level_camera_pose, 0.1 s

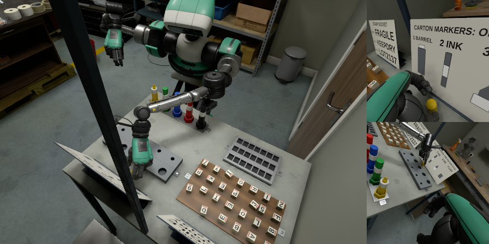R -281 576 904, 0 100 0, -1 0 -100, 42, tips 15 18 125, 23 75 126, 6 75 125, -10 41 66, -21 40 59. L -172 727 402, -37 91 -17, -42 0 91, 42, tips 15 -18 124, 24 -75 126, 6 -75 126, -10 -41 66, -21 -39 59. Base. Camera 1639, 2 75 67, 100 -3 0
R430644476500600500499500400042t500500500i500500500m500500500r500500500l500500500 L457682351463591483458500591042t500500500i500500500m500500500r500500500l500500500 B500500500

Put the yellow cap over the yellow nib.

L457684351463591483458500591033t500495500i500505500m500506500l501500499
